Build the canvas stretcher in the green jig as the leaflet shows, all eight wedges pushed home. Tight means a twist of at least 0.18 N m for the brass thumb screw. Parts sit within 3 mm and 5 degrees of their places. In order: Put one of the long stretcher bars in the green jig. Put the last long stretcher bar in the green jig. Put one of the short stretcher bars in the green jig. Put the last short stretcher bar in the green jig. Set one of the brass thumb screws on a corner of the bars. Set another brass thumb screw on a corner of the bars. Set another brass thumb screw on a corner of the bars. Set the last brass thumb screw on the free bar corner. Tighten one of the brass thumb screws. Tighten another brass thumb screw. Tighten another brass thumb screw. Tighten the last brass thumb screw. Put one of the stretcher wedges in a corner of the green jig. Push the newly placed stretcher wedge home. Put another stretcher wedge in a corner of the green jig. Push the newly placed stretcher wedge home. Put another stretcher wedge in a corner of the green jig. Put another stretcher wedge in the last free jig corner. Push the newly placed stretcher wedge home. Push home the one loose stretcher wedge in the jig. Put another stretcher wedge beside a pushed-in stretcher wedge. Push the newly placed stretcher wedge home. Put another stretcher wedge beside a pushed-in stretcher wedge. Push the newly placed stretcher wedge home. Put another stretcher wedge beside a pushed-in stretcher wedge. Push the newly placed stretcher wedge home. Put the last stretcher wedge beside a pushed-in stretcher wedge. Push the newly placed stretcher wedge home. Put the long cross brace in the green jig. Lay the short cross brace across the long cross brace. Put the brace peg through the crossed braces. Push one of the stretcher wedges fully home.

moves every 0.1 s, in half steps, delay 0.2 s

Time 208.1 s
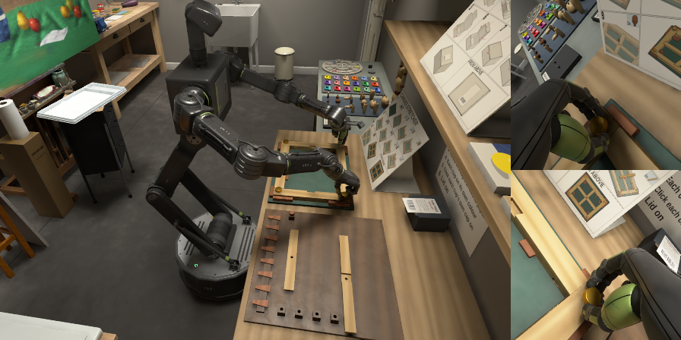C538 R577717494500600501596500527020t515531624i524566625m506566625r490540564l479539558e489645453 L592716582498600500454500411021t516466623i524432625m506429625r490460565l479461559e525664613

R498498502500524502500t503519494i499488497m500489496r500500497l501501497 L498496502500522500500t500492498i499507499r500500497e499498524
R497498504500550502500e507528516 L498496502500552500500m500505499l501499498
R497498504498574500500t502519493m500490496r500500497l500500498 L496496501498578500500m500505498r500500497l500500498
R497498504498592500500l500500498 L494498501498596500500t500490497i499507498m500507498l500500498
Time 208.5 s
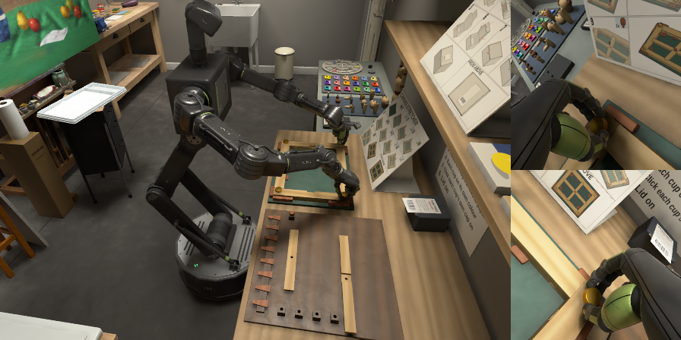C538 R577717494499600501600501505019t515531624i525565626m506565625r490540561l479540555e490647454 L592716583499600501435500424019t516465623i524432625m506430625r490460561l479460555e525664621

R499498504500604500500r500501497l500500498 L493498503498608500500e482488602
R502498502500610500500 L495498503500616500500t500489496i499507498r500499497l500499498
R502498502498612500500t503520493l500501498 L496498501500618500500e482470582
R502498502498602500500 L496498501498606500500t501487496i499508499m500508498l500499498
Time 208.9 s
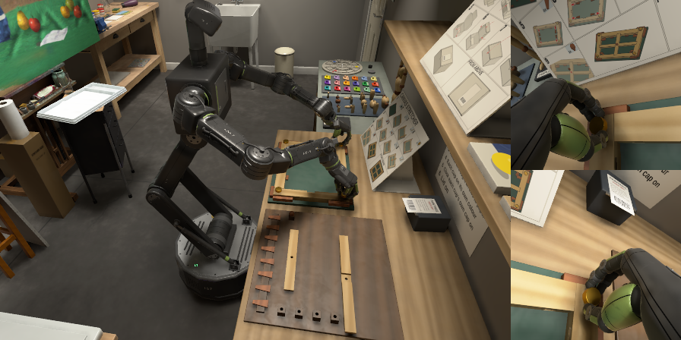C538 R578717494500600500577500437019t514531624i525564625m506565625r491541558l479540553e497653465 L591715583499600502400500492019t515465623i524433625m506430625r490460559l479460553e521662642

R500498500500584500500r499501499 L498498502498590500500t502486495i499508498r499499499e497470534
R500498500502574500500 L498498500498578500500l500499499
R500498500500558500500 L498496498498560500500t502485495r500498499
R498498500500528502500t505520493r500501499l500501499 L498496498498530498500
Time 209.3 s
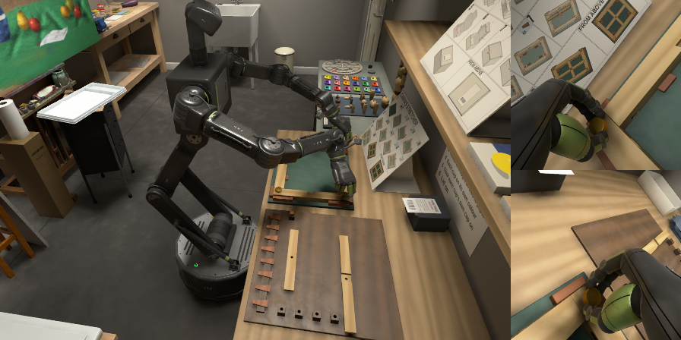C538 R579717494501600499521499402018t513531624i525564625m506565625r490542557l479541551e505656483 L591715584500600502419499559018t515466623i523435625m506431625r490458556l478459551e519656652

Lt501483494
L497496495500502500500t501482493m500508497
Li499508498
hold
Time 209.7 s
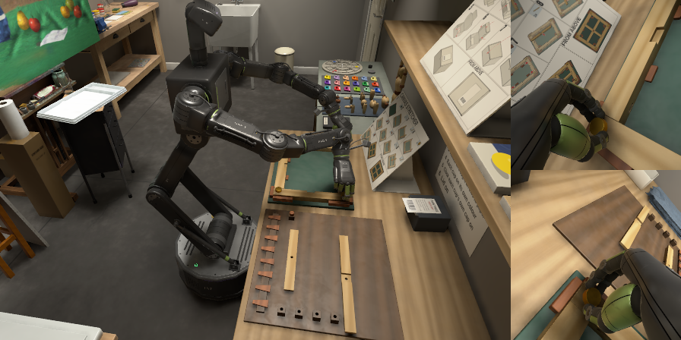C538 R579717494500600499509499400018t514531624i525564625m506565625r490542556l478542550e507656488 L591715584501600501428500569018t515466623i524435625m506431625r490457556l478458551e519656652

Lt502482494
hold
R498498498
hold
R498498498500502498500
hold
R498498498500500500500t505520493i497489496r500501500
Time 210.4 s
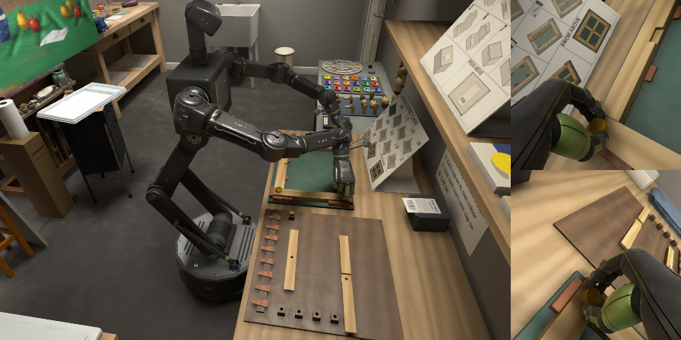C538 R579717494500600499509499400018t514531624i525564625m506565625r490542556l478542550e507655488 L591715584501600501428500569018t515466623i524435625m506431625r490457556l478458551e519656652

Rt504516495i498492497m500492497 Lt501486495i499506498m500507497
R498498498500492500500t502506498i499497499m500497499 L497498495500492500500t500494498i500502499m500503499
R498498498500482500500t500499500i501501500m500501500r500499500 L497498495500482500500t500501500i500499500m500499500
R496498497500462500500t500497500i501503500m500503500e486496457 L495498495502460500500t500503500i500497500m500497500
R496498499500440500500t500496500i500505500m500505500 L495498495502436500500t501503500i500496500m500496500e499520485
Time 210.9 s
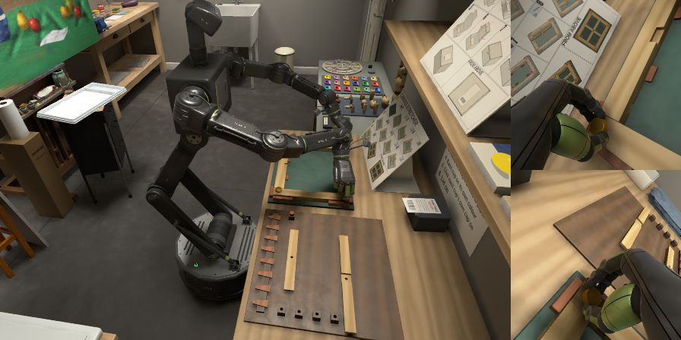C538 R579717494500600499512499401020t514530624i524565625m506565625r490543556l478542550e506656486 L591715584501600501425500566019t515467623i524435625m506431625r490457556l478458551e519656652

R494498497502424500500i500504500 L497498495502420500500
R494500497502414500500i500503500m500502500l500500501 L501498496500408500500i500499500m500499500
R494500497502406500500t500498500i500501500r500499502l500499503 L501496496500400498500t500504500m500502500r500502502l500502502
R494498499502404500500i499500500r500499506l501497504e455484426 L501498496502398498500t500505500m500504500r500503504l501503503e521518421
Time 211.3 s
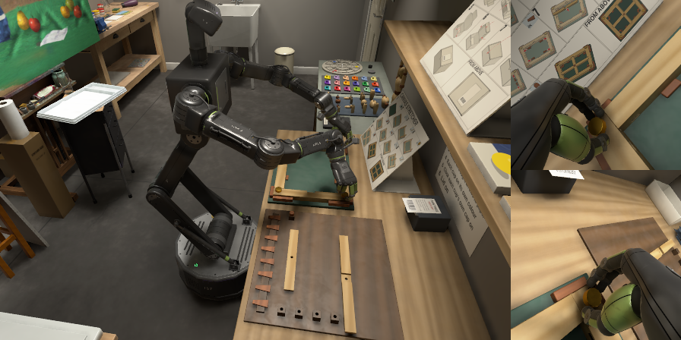C538 R578717494500600499556499417029t514526624i525569625m506570625r490542556l478542550e500654470 L591716583499600501403499523026t515470623i524431625m506427625r490457556l478458551e520660647

R494496499502404498500i499500500r500499505l500499504 L503496496502398500500t500505501m500503500r500502506l501502505
R496496497502406498500l500499502 L502496498502400500500
R496498497500412498500r500500502l500500502e478474465 L498498500502406500500m501502500r500500503l500500503
R498496498500424498500r500500502 L498498500502418500500m501503500r500500502
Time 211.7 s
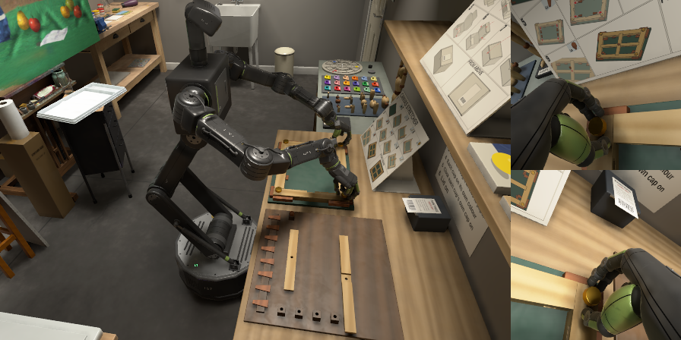C538 R577717494499600500597501475030t514525624i524570625m506570625r490541561l478540555e490651456 L592716583499600500413499450030t515475624i524431625m506429625r490460561l479461555e524664629

R498494498502436500500r500500502l501500502 L498498502502430500500
R500496498502444500500r500500502 L498498502502440500500
R500496498500464498500r500500502l500500502 L496498501502462500500m499504499
Rr500500502l500500502
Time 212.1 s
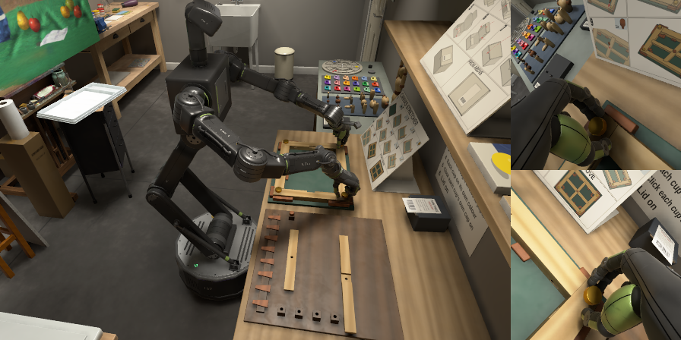C538 R577717493499600501596501529031t514525624i524570625m506570625r490541563l479539557e489647453 L592716582499600500455500411031t515476624i524431625m507429626r490460563l479461557e525663611

hold
Li500500501
Lm500504498
L498496500m500504498
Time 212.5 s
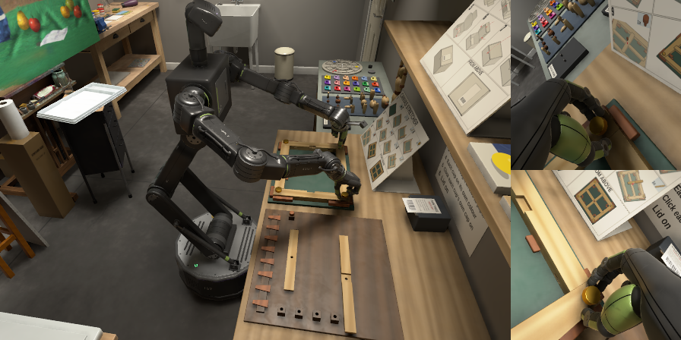C538 R577717493500600501592500539031t514525624i524570625m506570625r490541565l478539559e489648453 L592716582499600501465500406031t515476624i524431625m506429626r490460563l479461557e525662609

R498498502500504500500t501504500i500495500m500495500 L498496500498504502500t500495500i500506500m500502499r500500503l500500502
R498498502500508500500 L498496500498508500500i500507500m500501500
R498496502500512500500i500498500m500495500e506492503 L496498501500512500500t500495500i500502499m500501500
R496498501500514500500t500503501i500501500m500501500 L496498499500514500500t500498500i499503499
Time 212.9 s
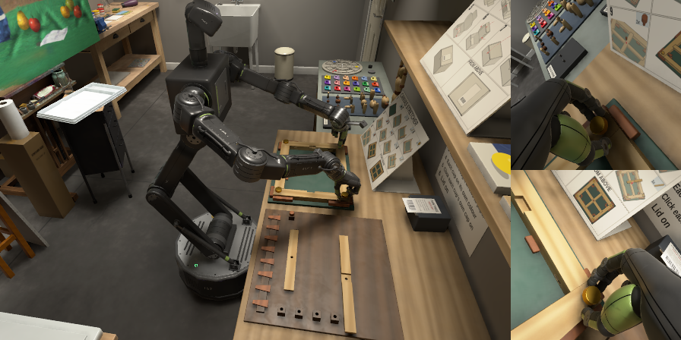C538 R578717493500600501593500536025t515527624i524568626m506567625r490541566l478539559e489648453 L592716583499600500463500407026t515472624i524433626m506429625r491460566l478461559e525662610

R496498501500514500500 L496498499500516500500t500496499i499506498m500503499r500500499
R496498499500514500500t500503501 L496498499500516500500t501489497i498511498m500507498r500500497l501499498e503498515
R498498502500514500500t500503499i499495499m500495499 L496498499500514500500t502482494i498514497m500510497
R498496502500514500500t501510496i499491498m500491497r500500498l501500498 L496496497500514500500t502484494i498514496m500510496r500500497l501499497
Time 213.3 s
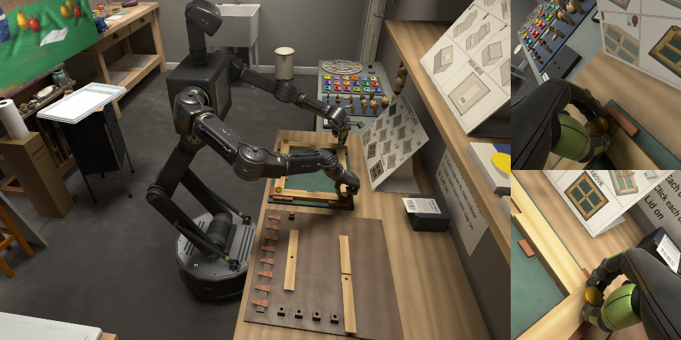C538 R577717493500600501597500526024t515530625i524569626m506568626r490541566l478539559e489647453 L592716583499600501453500412020t515468624i524434626m506431625r490460565l479461559e525663614

R498498502500530500500t502516494i498489497m500489496r500500497 L496496497500530500500t501483494i498514496m500510497r500500497
R498498502498556502500t502517494l501500497 L496496499498560500500l500500498
R497496504498576500500t502518494i498490498r500500497 L494496499498582502500r499500497l500500498
R499496504500592500500m499491497r500500497l500500498 L494498501500598502500l500500498e485494597
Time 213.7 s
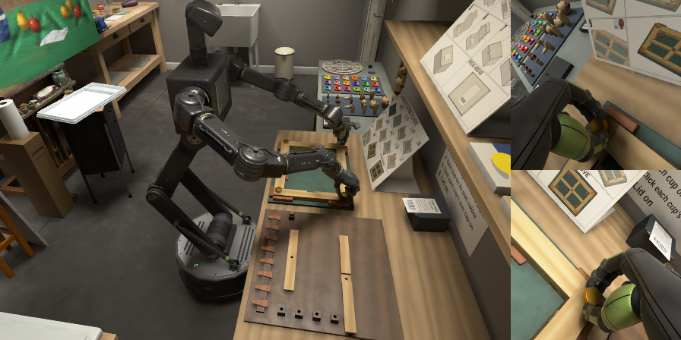C538 R577717494499600500600501502019t515532624i524566625m506565625r490541563l479539557e490648454 L592716583499600501432500426018t515467623i524435626m506432625r491460561l479460556e525664622

R502496502500606500500i499490497l500500498 L494498501500610500500t503483494r500500497l500499498
R502498502500612500500r500500497l500501498 L494498501498616500500
R502498500498612500500 L494498501498618502500r500499498l500499498e482468580
R500496500498598500500r500501497l500501498 L496498501498604500500
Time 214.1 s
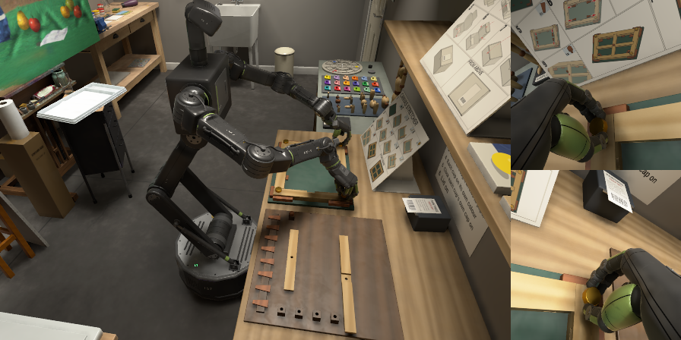C538 R578717494500600500574500433019t514531624i524565625m506564625r490541560l479540554e498653466 L591716583500600502400500497018t515467623i524436626m506432625r490460558l479459553e521662643

R500496498500582500500t504519493i498492498l500501498 L496498499498586500500
R500496498500572500500 L496496499500576500500r500499499l500499499
R500496498500552500500r499501498l500501499 L498496498500554500500e504486501
R498496498500524500500 L498496498498524500500
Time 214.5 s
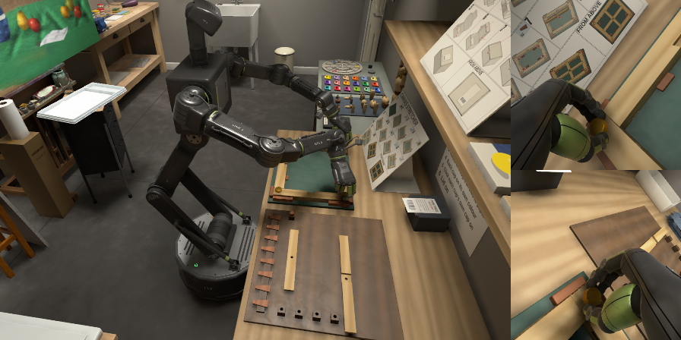C538 R579717494500600499519499402019t513531624i524565625m505564625r491541557l478541552e506655484 L591716584500600502421499561018t515467624i524436626m506432625r490459557l478458552e519656651

Li498511497m500508497r499499499
hold
Rt504518494r500501500 Li499510497
R498496498500494500500t502509498i499496499m500496499 L496496497500496500500t501491498i499505499m500504499
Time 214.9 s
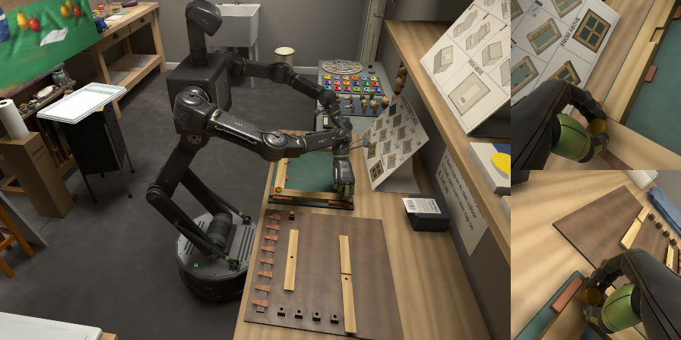C538 R579717494500600499508499400019t514531624i524565625m505564625r490542556l478542551e507655488 L591716584501600501428500569018t515468624i524437626m506433625r490458556l478458551e520655652

R498496498500488500500t500499500i500501500m500501500r500499500 L496498497500488500500t500501500i500500499m500499500r501500500
R498498498502468500500t500498500i500502500m500502500r500499500e490494466 L495498495502468500500t500502500i500497500m500498500
R498498498502444500500t500496500i500504500m500505500 L495498495502442500500t501504500i500495500m500496500e500516488
R496498497502428500500m500503500 L497498495502424500500m500496500
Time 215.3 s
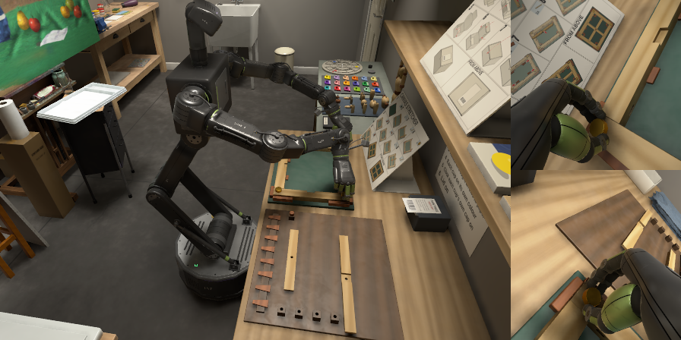C538 R579717494500600499520499402023t514529624i524566625m505566625r490542556l478542551e506655484 L591716584500600501420500561021t514470624i524435625m506431625r490458556l478458551e520655652

R494498499500416500500i500502500 L498498498500410500500
R494498499500408498500e459488419 L501496496500402498500t500502500i500498500m500499500r500501501
R494498499502404498500t500499500r500500503l501498502 L503496496502398498500t500502500m500503500r499501502l500500503
R494498497502404500500t501498500m501501500r500499504l500499503 L502496498502398500500t500503500m500503500r500502506l500501504e524514409
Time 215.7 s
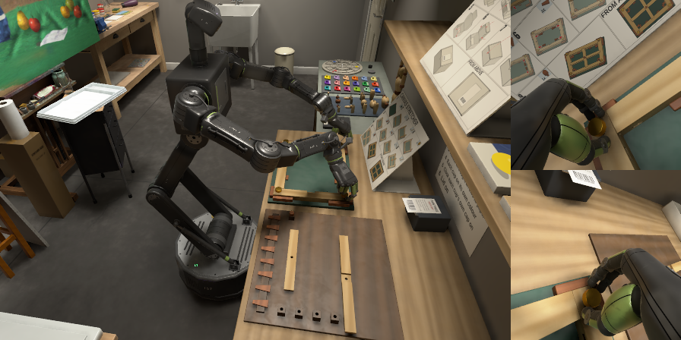C538 R578717494500600499573499431028t514526624i524569625m505569625r490542556l478542551e498653467 L591716583500600501400500501029t515473624i524431626m506428625r491458556l478458551e521661645

R496498497502406500500r500499507l500498506 L500498498502398500500r500501505l501503506
R496496499502408500500e475478463 L500498500502402500500l501503504
R496498499502420500500r500500504l500500503e488472477 L500498500502416500500r500500502
R498496498502432498500r500500502l501500502 L500498502502428500500r500500502l500500501
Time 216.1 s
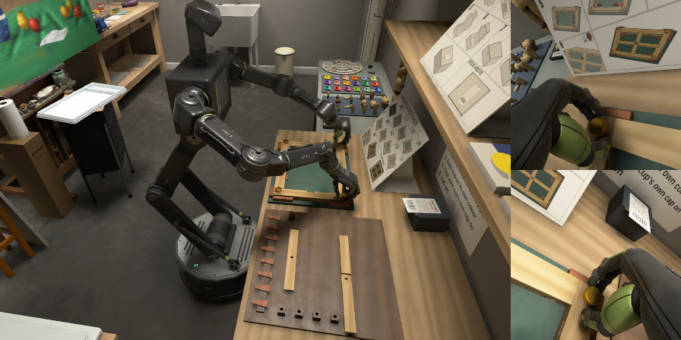C538 R577717494499600500600501495031t515524624i524570625m506570625r490540563l478539557e490649455 L592716582499600500426499433031t515476624i524430626m506428626r490460562l479461557e525664625

R500496500500440498500r500500502 L498498502500434500500m500503499
R500494500500458498500 L496498501500454500500r500500502
Lm500503499
R498498502500496500500l500500501 Lm500504499
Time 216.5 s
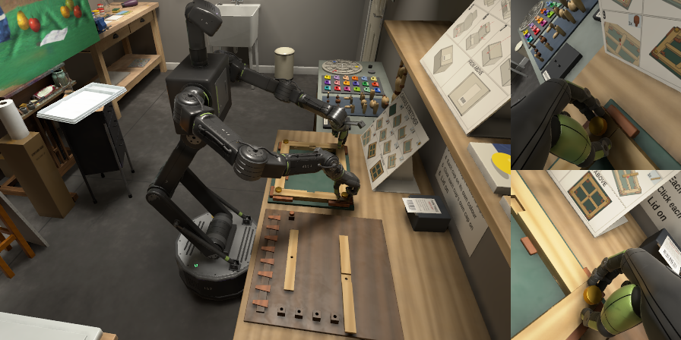C538 R577717493500600501593500537031t515524624i524570625m506570625r490540565l479539559e489646453 L592716582499600500464499407031t515476624i524430626m506428626r490460564l478461558e526662610

hold
Lm500505499
hold
Lm500505498
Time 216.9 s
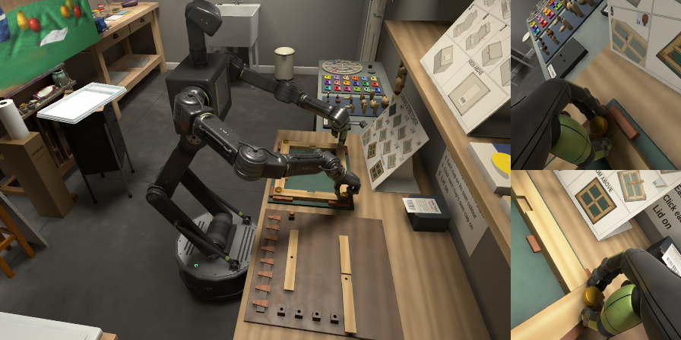C538 R577717493500600501592500539031t515524624i524570625m506570625r490541566l479539560e489647453 L592716582499600500465500406031t515476624i524430626m506429626r490460565l479461558e526662609

R498498500500502500500t500504500i500495500m500495500 Lt500496500i500507499m500502499r500500501l500500502
R498496502500508500500 L498498500500506500500m500501499
R498496502500512500500i500498500m500495500 L496498499500512500500i500502500m500501500
R496498501500514500500t500503501i500501500m500500499 L496498501500514500500t500497501
R496498501500514500500 L496498501500514500500m500501500
R496498499498514500500t500503501 L496498501500514500500t500497500
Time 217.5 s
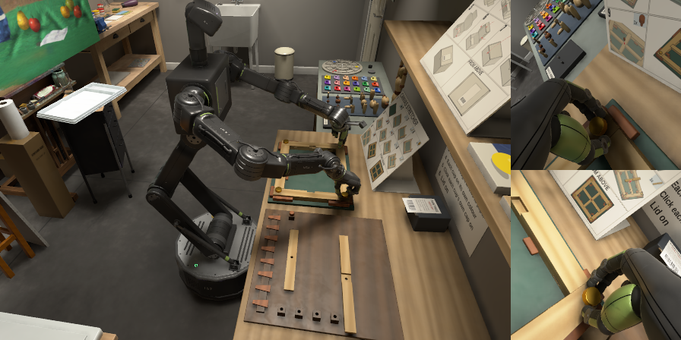C538 R578717493500600501594500533024t515528624i524567626m506566626r490541566l479539560e489646453 L592716582499600500460500408026t515472624i524432626m507429626r490460566l478461560e525662612

R498496500498514500500t500503499i499496499m500496499e504494503 L496498499500516500500t500497499i499505499m500503499l501500499
R498496502500514500500t501509496i499492498m500492498r500500498l500500498 L498498500500514500500t501491497i499509498m500506498r500500498l501500498
R497498504500522500500t502516494i498488497m500489497r500500497l501500497 L498498500500522502500t501485495i498512497m499510497r500500497l501500497e500496522
R497500504500548500500t502518493i499488497m499489497 L496496499498550502500t501483494i498512497m499510497
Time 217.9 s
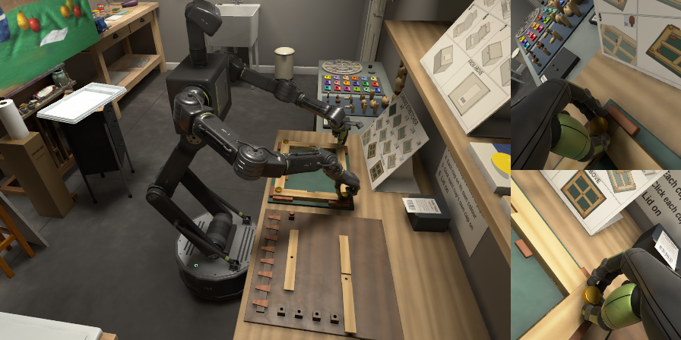C538 R577717493500600500597500523022t515531625i524568626m506567625r490541566l479539560e489646453 L592716583499600501450500413022t515468624i524432626m506429625r490460566l479461559e525663615

R497498504500570500500t502519494r500500497l501501497 L494496499498576500500i498513496m500511496r500500497l500500497
R497498504500588500500r500500497 L494498501498594500500t502484494r500500497
R499498504500602500500t503519494l500500498 L494498501500608500500l500500498e485486601
R501498504500608500500r500500497l500500498 L494496501500614500500m500510497r499500497l500499498
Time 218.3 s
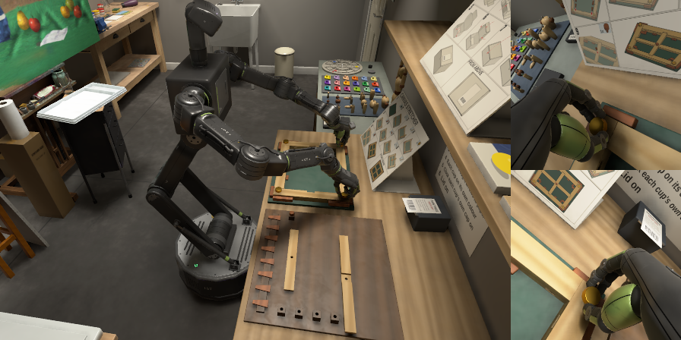C538 R577717494500600500599500483018t514531624i525566625m505564625r490540562l479540556e492649457 L591716583499600501419500441018t515466623i524435626m506431625r491460562l479460556e523664631

R504498503500610500500 L494496501498614502500t502483494l500499498
R502498502500602500500r500501497l500501498 L496496501498606500500i498511497r500499497l500499498e488466561
R502498500498586500500 L498496502498588500500
R502498500500572500500 L498498500498576500500l500499498
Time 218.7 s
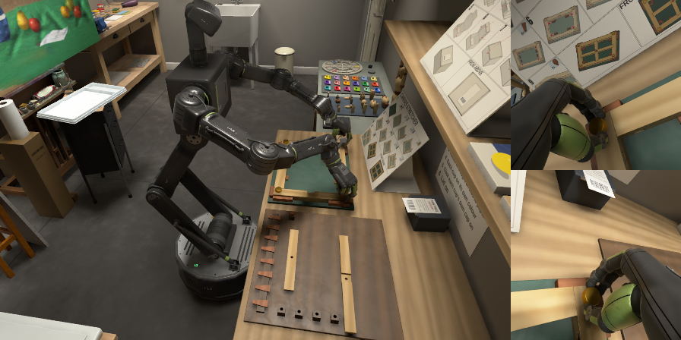C538 R578717494501600500557500418018t513531624i525565625m505563625r490540559l479540553e502653473 L591716583500600502402499521018t515466623i524435625m506431625r490460559l479460553e520658649

R502498498500562500500t506519494r500501499l500501498 L498496500498564500500r500499499
R500498498500538500500t506520493 L498496500500538500500
L498496498500514500500
Rt506520493i498491497r499501499 Lr499499499
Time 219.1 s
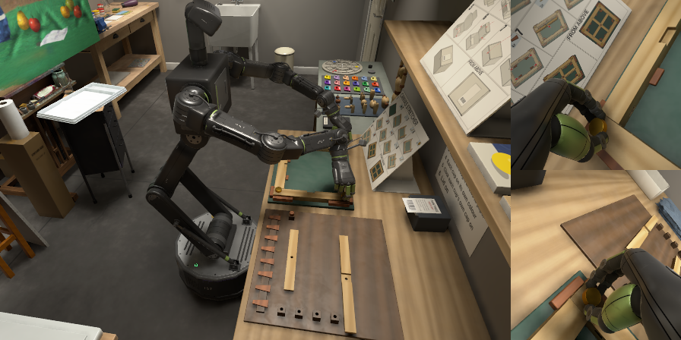C538 R578717494500600499510499401018t513531624i525564625m505563625r490542557l478541551e507655487 L591716584501600501426500567018t515467623i524436625m506432625r490459557l478458551e520655652

hold
R500498498502498500500t504514496i498494498m501494497 L498496498500498500500t502487496i499507498m500506498
R500498498502490500500t501504499i500498499m500498499r501500500 L498496498500492500500t500496499i500502499m500502499r501500500
R500498498502478500500t500499500i500501500m500501500e496492479 L496498497500480500500t500501500i500499500m500499500
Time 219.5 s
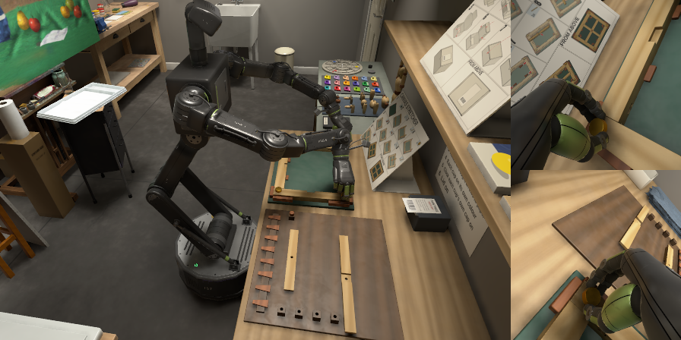C538 R578717494500600498508498400018t513531624i524565625m505563625r490543556l478542551e507655488 L591716584501600501428500569018t515467623i524436625m506432625r490458556l478458551e520655652

R500498498502456500500t499497500i501503500m499503500 L497498495502454500500t500503500i500496500m500497500
R498496500502434500500t500496500i500505500m500505500 L499498496502432500500t501504500i500496500m500496500
R496498499500420500500i500503500 L499498496500418498500
R494498499500412500500t500497500r500499501l500500501e461488419 L499498496500406498500t500503500i500497500m500501500r499501502l500501501
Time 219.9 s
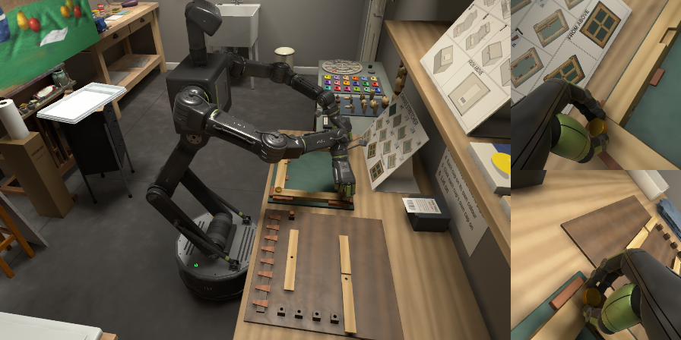C538 R579717494500600499531499405024t513528624i525567625m505566625r491543556l478542551e504653478 L591716583500600502413499550023t515470624i524434625m506430625r491458556l478458551e520656650

R494498499502406500500t501498500m501501500r499499502l500500503 L499496496500400500500t500503500r499501504
R494498497502404500500m501501500r499498506l500499503 L499496496500398500500t500503500i500499500l501502505
R494500497502404500500t502499500i499500500l501498505e459480439 L500498498502398500500r500501506l501501504
R496500497502406500500l500499503 L500500498502400500500
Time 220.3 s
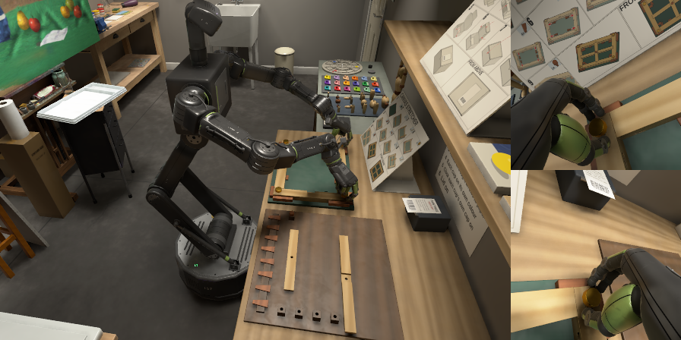C538 R578717494500600499584500445030t513525624i524569625m506569625r490541558l478542552e495651461 L591715583500600501402500482029t515474624i524430625m506429625r490459559l478459552e523661638

R498496500502414498500r500500502l501498503e481476470 L500498500502408500500m500502500l500500502
R498496498502426498500r500500502l501499503 L498498500500422500500
R498494498502438500500r500500502 L498498502500434502500r500500501l500500502
R498496500500448500500r500500502l500500502 L498500502500444502500
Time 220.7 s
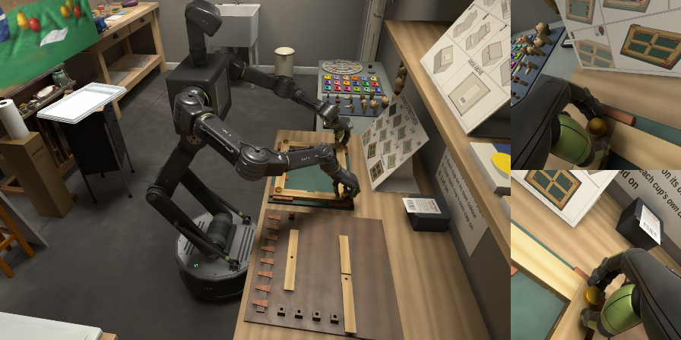C538 R577718494500600500600501509031t515524624i524570625m506570625r490540563l478539557e490646453 L592716582499600500437500423031t515475624i524430625m506429626r490460564l479460556e525663619

R498496500500468498500 L496500501500466500500m500503499
Rr500500501 L496498501500488500500m500503499
R498496502 L496498501
Lm500504499
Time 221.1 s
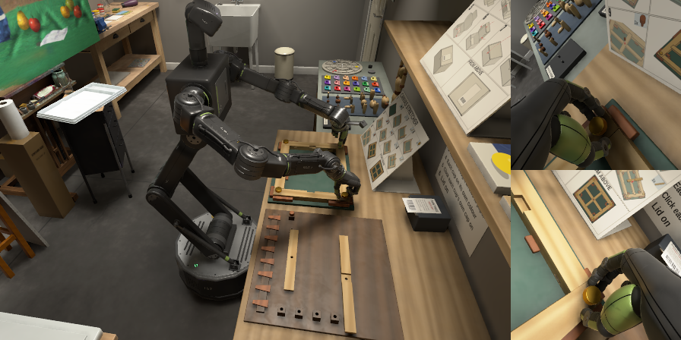C538 R577717493500600501592500539031t515524624i524570625m506570625r490540565l479539559e489646453 L592716582499600500465500406031t515475624i524430625m506429626r490460565l478460558e526661610

hold
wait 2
R497498504 Lm500504499
hold
Lm499505499
